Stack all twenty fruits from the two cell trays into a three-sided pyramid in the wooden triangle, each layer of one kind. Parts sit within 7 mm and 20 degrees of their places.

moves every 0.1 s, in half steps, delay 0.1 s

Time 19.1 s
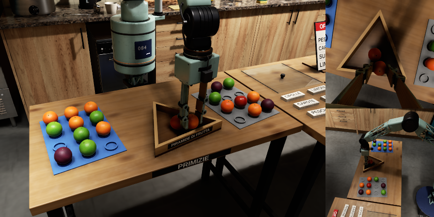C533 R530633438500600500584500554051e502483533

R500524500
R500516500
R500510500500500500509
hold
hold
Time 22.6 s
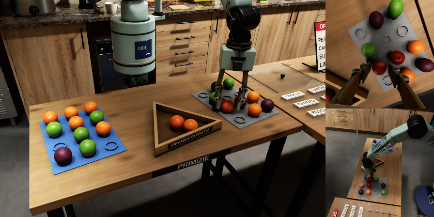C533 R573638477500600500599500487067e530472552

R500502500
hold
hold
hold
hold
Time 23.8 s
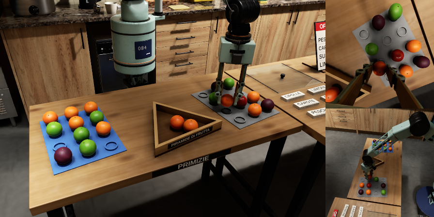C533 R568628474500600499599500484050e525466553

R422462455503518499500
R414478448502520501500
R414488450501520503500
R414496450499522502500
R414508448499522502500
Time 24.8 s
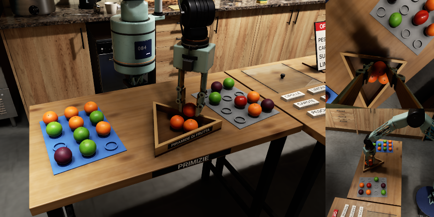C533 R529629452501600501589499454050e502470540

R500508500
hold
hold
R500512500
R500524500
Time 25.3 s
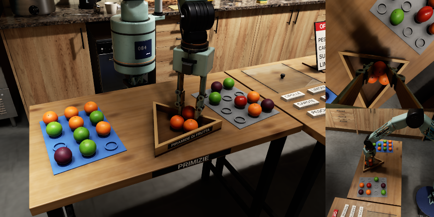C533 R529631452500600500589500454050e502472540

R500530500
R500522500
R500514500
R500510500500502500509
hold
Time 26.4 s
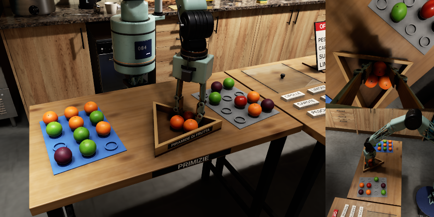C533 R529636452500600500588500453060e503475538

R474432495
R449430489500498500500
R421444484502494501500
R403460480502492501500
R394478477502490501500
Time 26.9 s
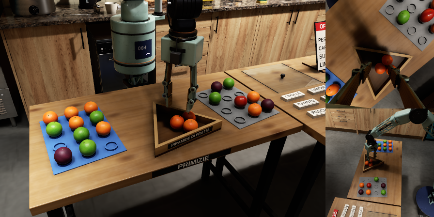C533 R513620449500600500590500457067e492465541

R391484478500488500500
R389486477500490500500
R389492477501490503500
R392498476501490503500
R392504476499490502500
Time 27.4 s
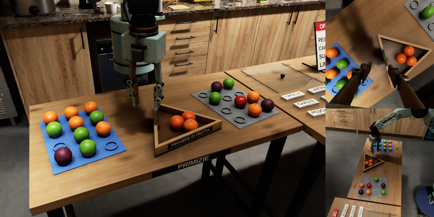C533 R484617443501600500594499467067e474465539

R389508477499490502500
R391514478499488502500
R398524478499490504500
R407532481499492504500
R435538486
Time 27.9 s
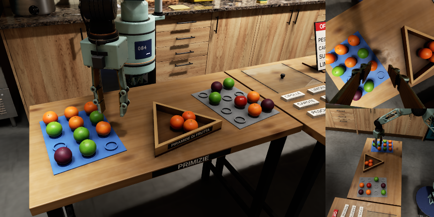C533 R457621438501600501597499476067e460469535

R463536492
R486524497
hold
hold
hold
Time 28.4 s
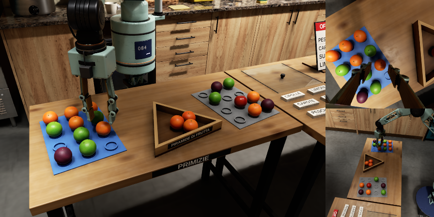C533 R450627436500600500597500477067e454474532

R503522499
R503542499
R503548499500498500500
R500536500
R500522500
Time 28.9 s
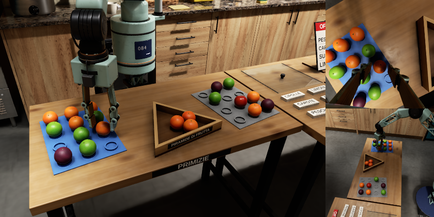C533 R450636436500600500597500478067e455479530

R500514500498500499482
R500506500
hold
hold
hold
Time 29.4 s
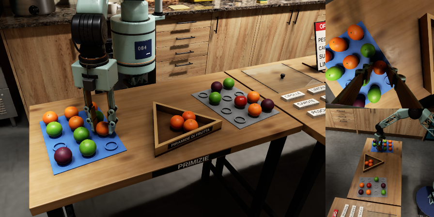C533 R450638436500600500597500478052e454480529

R500500500
R500500500500500500497
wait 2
R502478501
R508458503
R530442512501494496500
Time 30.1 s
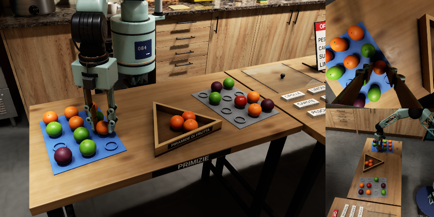C533 R451635436500600499597500478051e455479530

R557444519503486492500
R574454525503476491500
R584466526504470487500
R586480527506468483500
R585486529505468480500
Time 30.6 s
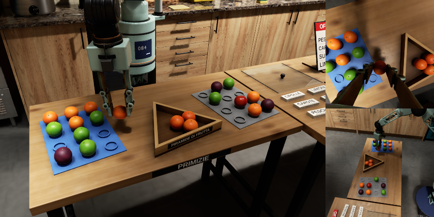C533 R468623442508600502600492496051e461469535

R587488529505468480500
R589492530504466482500
R588498528504466482500
R589502530506468481500
R587508529506468481500
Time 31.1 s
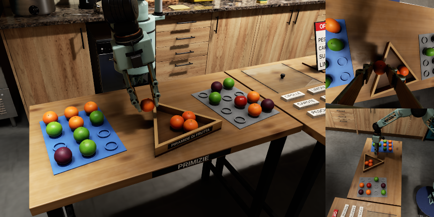C533 R492621450521597509594477526051e468467537

R588514528505468480500
R584522526504470482500
R574532525503474484500
R553538518504484489500
R530536510503494492500
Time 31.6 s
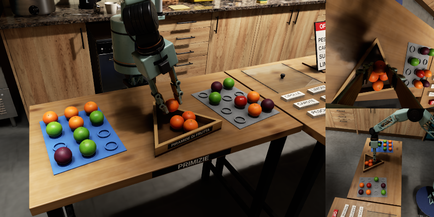C533 R514627457530593520579464549051e478475532

R511524504
R502508501499500497500
R500498500
hold
hold
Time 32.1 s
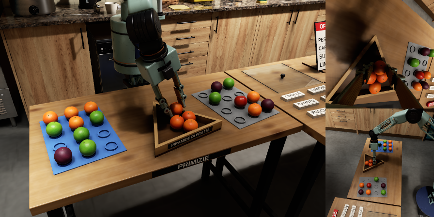C533 R516630457531593520578463550051e478477531

hold
R500510500
R500522500
R500524500
R500520500
R500512500
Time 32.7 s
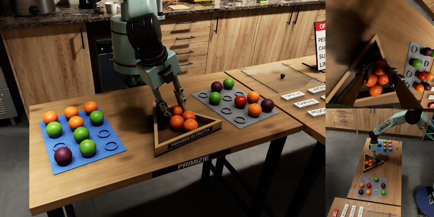C533 R516634457532593520578463550051e478479530

R500508500500500500509
R500502500
hold
hold
hold
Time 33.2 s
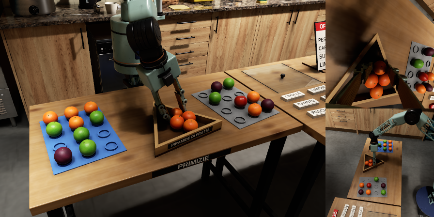C533 R516636457532593520578462550060e478481530

hold
R493482496
R484462492500500500507
R466444495500498500500
R447440501497494501500
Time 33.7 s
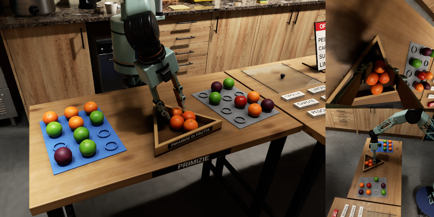C533 R512629456531593520578463550061e476477532

R424446506494486504500
R411462512493480508500
R404478514490476509500
R401482517490474511500
R399484519490474511500
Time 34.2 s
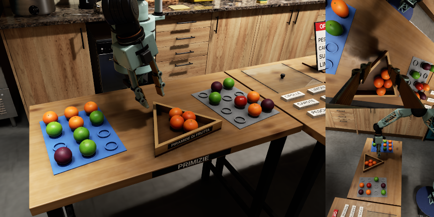C533 R491619459524596517571471565067e468466537

R399490517489474513500
R399494519489474513500
R399498519489474513500
R399502519489474513500
R399506519489474513500
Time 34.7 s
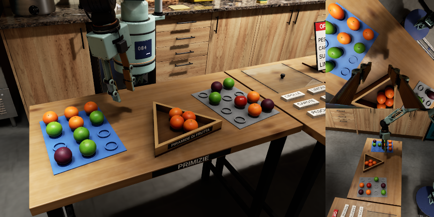C533 R461617465512599509553486584067e455455545

R399510519489474513500
R401516519489474513500
R408524517489478513500
R418532517492482512500
R444536511496490507500
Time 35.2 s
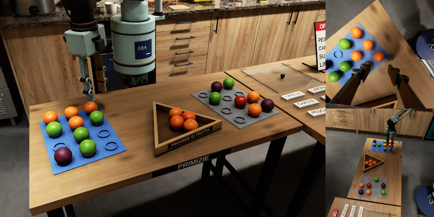C533 R438621469503600501536498593067e446451549

R468536506499496504500
R487522502
hold
R502500501
hold
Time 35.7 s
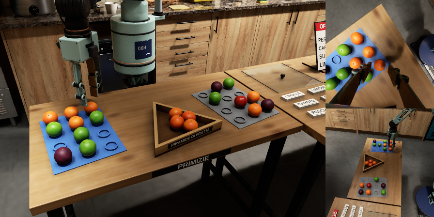C533 R431627471501600500533500594067e442454548

hold
hold
R500524500
R500546500
R501552498
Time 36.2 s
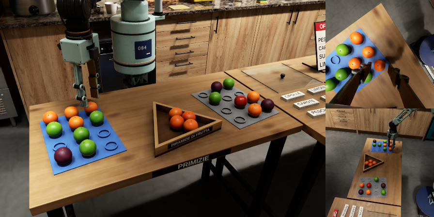C533 R431630471500600500533500594067e442455547

R500538500499500502500
R500524500
R500514500498500499482
R500504500
R500502500500500500500
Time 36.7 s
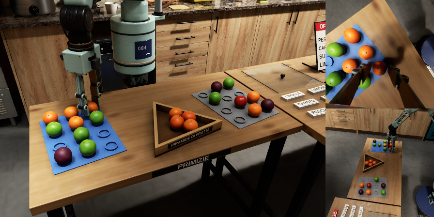C533 R431638470500600500533500594067e442460542

hold
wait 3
R500500500500500500497
hold
hold
hold
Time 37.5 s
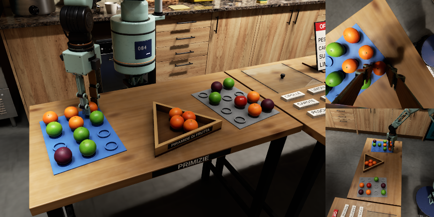C533 R432639470500600500533500594051e442461542

R500478500
R504456499
R530438493500496500500
R556438485500494500500
R578446480500490500500
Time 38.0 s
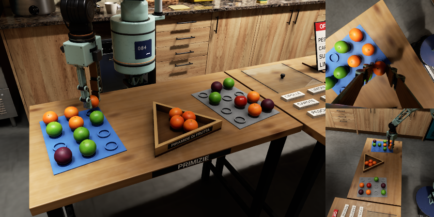C533 R436629469500600500531500595050e444456546

R592458478502486501500
R600476473502484501500
R602484473500484500500
R602490473499484497500
R603496476499484497500
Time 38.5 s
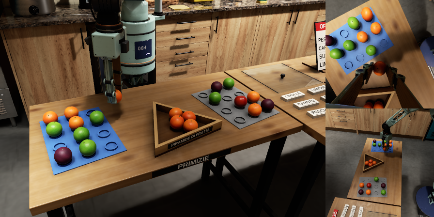C533 R464620462499600500517500599050e463453547

R604500474501484498500
R604506474501484498500
R600514473499484497500
R599518474499484497500
R595526475499486497500
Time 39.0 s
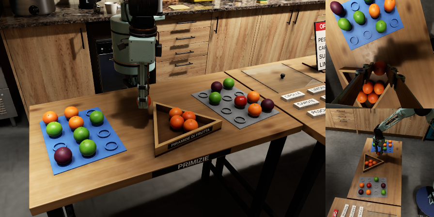C533 R492622455499600501501499600050e480460542

R584536478497488497500
R558540486497492497500
R530536491
R511524498
hold
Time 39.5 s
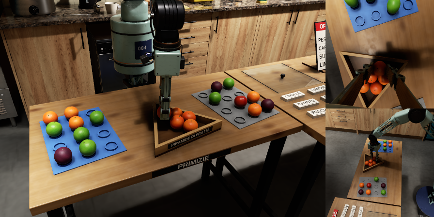C533 R506631451499600501495499600050e489469538

hold
hold
R498512499
R498524499
R500530500
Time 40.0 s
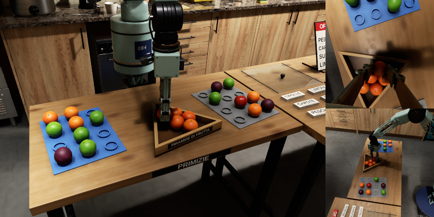C533 R506633451500600500495500600050e488469538

R500522500
R500514500
R500510500500500500509
hold
hold
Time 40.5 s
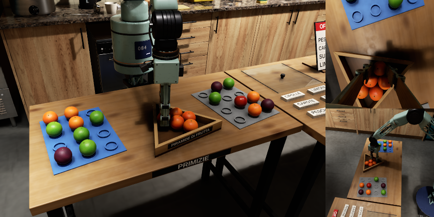C533 R506637451500600500495500600060e489472536

hold
hold
hold
R500480500
R496458501500500500507
R481438500
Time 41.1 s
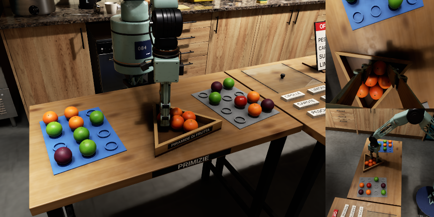C533 R506635451500600500495500600060e489471536

R461434497500504500500
R435444493501510498500
R412460491503514499500
R402476490502516501500
R399480491502518501500
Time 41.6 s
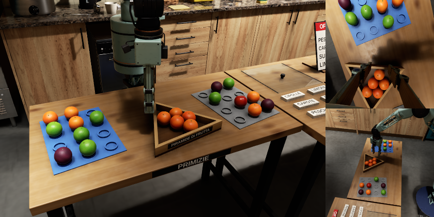C533 R489620449500600500503500600067e479462541

R400484490502520501500
R398492489501520503500
R399496491499518502500
R399496491499518502500
R398500491499518502500
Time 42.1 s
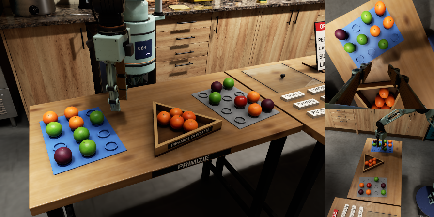C533 R462617447501600500521500598067e463461541

R398506489499518502500
R400510490499518502500
R402516490501518503500
R408524492501516503500
R418532493499514504500
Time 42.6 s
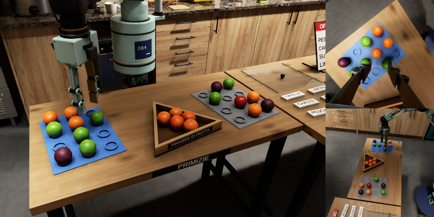C533 R432621444501600501539499592067e443466538

R444534496
R470534496
R490520499499500502500
R498506499
hold
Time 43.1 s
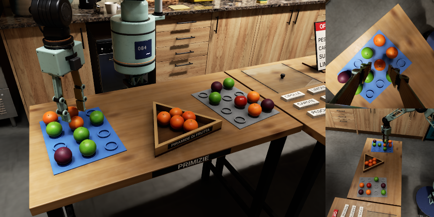C533 R424627444501600500542499591067e438471536

hold
hold
R500500500
R500512500
R500532500
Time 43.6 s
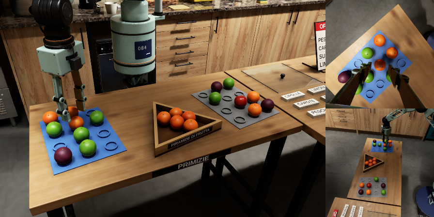C533 R424628444500600500542500591067e439471536

R500546500
R500544500
R500528500
R500516500
R500508500497502501482
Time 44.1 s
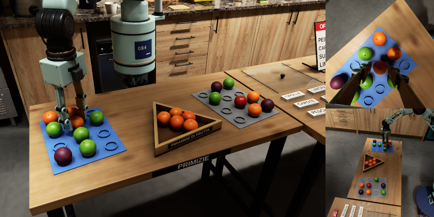C533 R424637444500600501542499591067e438476533

R500504500
R502502501500500500500
hold
R500500500
hold
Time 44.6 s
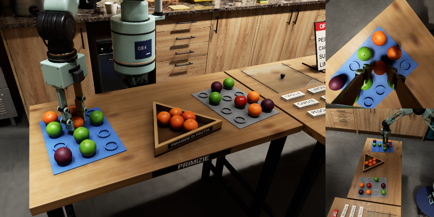C533 R424638444500600500543500590051e438477533

hold
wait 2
R500478500
R506454500
R530438498499510502500
R554442495498520506500
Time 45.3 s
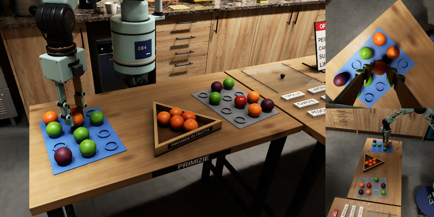C533 R425631444500600499544500590051e439473534

R563454494499528508500
R558470496499532510500
R559484495497534509500
R561486495497536509500
R561486495497536508500
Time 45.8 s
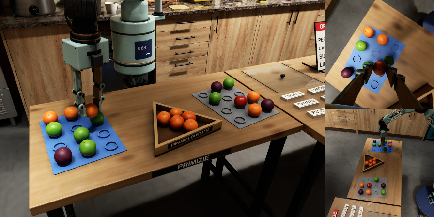C533 R441622442492600498567507574051e452466538

R561490493499536508500
R561490495499534508500
R561494495497534509500
R560496497497536509500
R563498494497536509500
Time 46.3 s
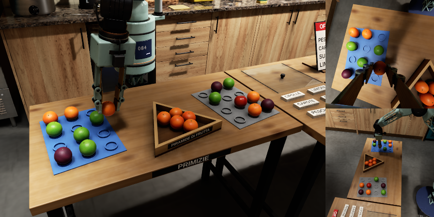C533 R458619441483599500587515547051e466467537

R561500495497534509500
R561498495497534508500
R561500495497536508500
R561504493497536509500
R563506496497534509500
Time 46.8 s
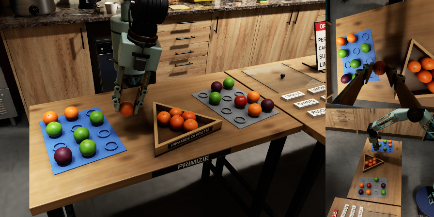C533 R476619439474596505596525511051e483474534

R563506496495534509500
R561510495497534509500
R561510495497534508500
R561512495497536508500
R559514495497536509500
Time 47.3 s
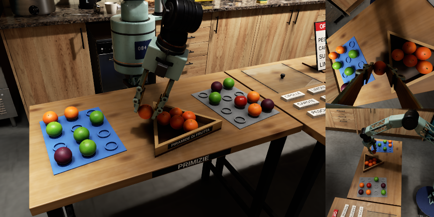C533 R493621438469594512592533478051e495487530

R563524494497532509500
R563532496497528508500
R547536497497520503500
R528536497
R513522498498502499500
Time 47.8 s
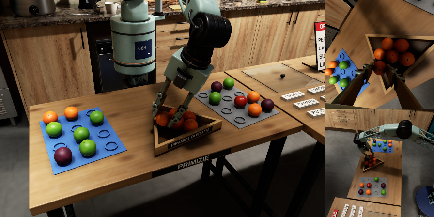C533 R506629437466593517582538458051e504501526

hold
R500500500
hold
R500502500
R500510500
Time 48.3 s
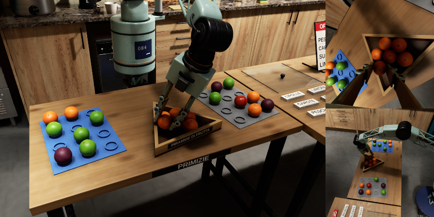C533 R508630436467593517582537457051e505503525

R500520500
R500524500
R499520502
R500512500
R500506500500500500509
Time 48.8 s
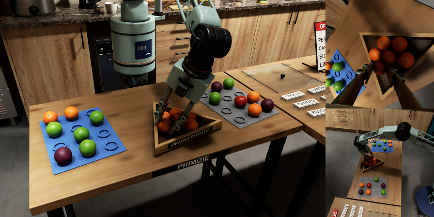C533 R508636437467593517582537457051e505506524

hold
R500500500
hold
hold
hold
R508480496
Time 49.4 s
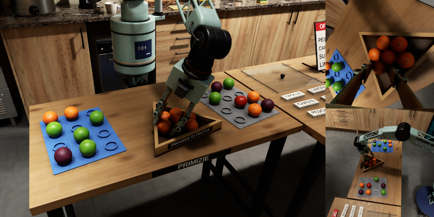C533 R508636436467593517582537457060e505506524

R516458495500500500507
R532436498501500498500
R546428503501498498500
R564436515499494496500
R581452527497490491500
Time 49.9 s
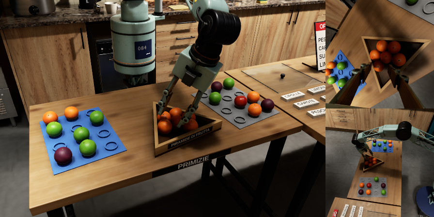C533 R514624436468593517583536458067e508501527

R593466536498490489500
R595474536498490487500
R597484537498488487500
R597488539496488486500
R599494540496488486500
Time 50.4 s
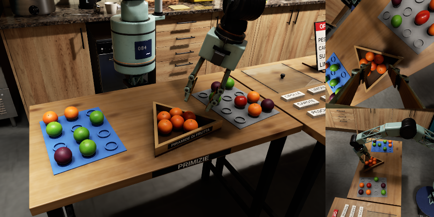C533 R539614445475596511590527466067e518487537

R596498541499490485500
R596502541499490485500
R599504540497488484500
R598508541497488484500
R596514541497488484500
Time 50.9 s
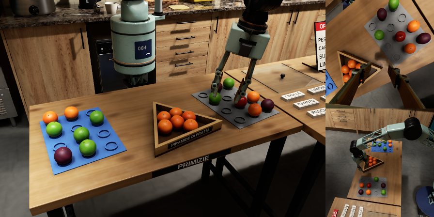C533 R568614457487599504596514476067e530478548

R595520538497488484500
R592522540497490484500
R588530538498490487500
R578538533498492489500
R556542523499496491500
